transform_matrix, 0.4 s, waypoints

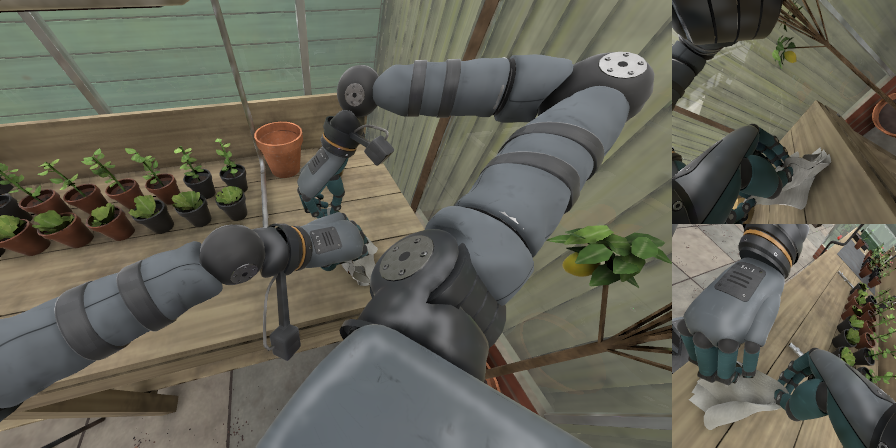R 266 -332 127, -17 -20 -96, 62 74 -26, 0, tips 17 44 122, 21 59 125, 4 57 125, -12 52 121, -28 54 109. L 192 -266 106, 10 -40 -91, 64 72 -25, 0, tips 17 -43 122, 20 -60 124, 4 -57 125, -12 -58 121, -28 -57 109. Camera 93 -69 466, 34 -55 -77, -85 -52 0
right matrix: -0.763 0.624 -0.170 0.266 0.647 0.736 -0.201 -0.332 0.000 -0.263 -0.965 0.127; gripper: 0.000; thumb: 0.017 0.044 0.122; index: 0.021 0.059 0.125; middle: 0.004 0.057 0.125; ring: -0.012 0.052 0.121; little: -0.028 0.054 0.109
left matrix: -0.759 0.644 0.096 0.192 0.563 0.724 -0.399 -0.266 -0.326 -0.248 -0.912 0.106; gripper: 0.000; thumb: 0.017 -0.043 0.122; index: 0.020 -0.060 0.124; middle: 0.004 -0.057 0.125; ring: -0.012 -0.058 0.121; little: -0.028 -0.057 0.109

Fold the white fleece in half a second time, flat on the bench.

right matrix: -0.764 0.615 -0.196 0.300 0.645 0.727 -0.235 -0.299 -0.002 -0.306 -0.952 0.092; thumb: 0.017 0.057 0.117; index: 0.020 0.048 0.121; middle: 0.004 0.053 0.123
left matrix: -0.763 0.643 0.063 0.221 0.560 0.708 -0.431 -0.235 -0.322 -0.294 -0.900 0.076; thumb: 0.017 -0.055 0.117; index: 0.021 -0.053 0.122; middle: 0.004 -0.052 0.123
